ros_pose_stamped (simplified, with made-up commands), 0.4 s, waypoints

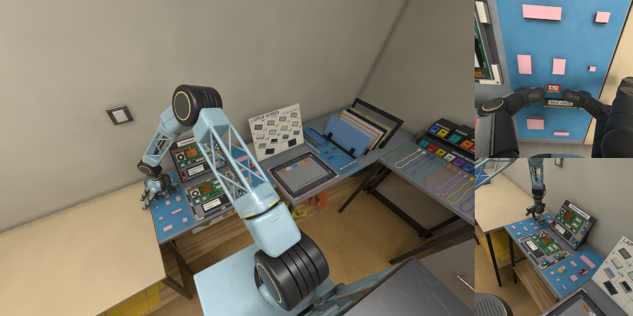R 706 286 21, 0 0 -100, -5 100 0, 29, tips 0 -27 158, 30 122 159, 0 25 160, -30 124 157. Base. Camera 12 168 935, 62 -30 -72, -44 -90 0
pose: {position: {x: 0.7059, y: 0.2863, z: 0.0212}, orientation: {x: 0.026, y: -1.000, z: 0.001, w: 0.001}}
gripper: {position: 0.0289}
thumb: {thumb_x: 0.0000, thumb_y: -0.0274, thumb_z: 0.1580}
index: {index_x: 0.0303, index_y: 0.1225, index_z: 0.1590}
middle: {middle_x: 0.0000, middle_y: 0.0249, middle_z: 0.1604}
ring: {ring_x: -0.0303, ring_y: 0.1243, ring_z: 0.1569}
base: {forward: 0.0000, left: 0.0000, turn_left: 0.000}

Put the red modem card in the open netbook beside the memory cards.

pose: {position: {x: 0.7060, y: 0.2866, z: 0.0082}, orientation: {x: 0.027, y: -1.000, z: -0.002, w: 0.002}}
gripper: {position: 0.0294}
thumb: {thumb_x: 0.0000, thumb_y: -0.0268, thumb_z: 0.1582}
index: {index_x: 0.0303, index_y: 0.1251, index_z: 0.1564}
middle: {middle_x: 0.0000, middle_y: 0.0247, middle_z: 0.1604}
ring: {ring_x: -0.0303, ring_y: 0.1237, ring_z: 0.1577}
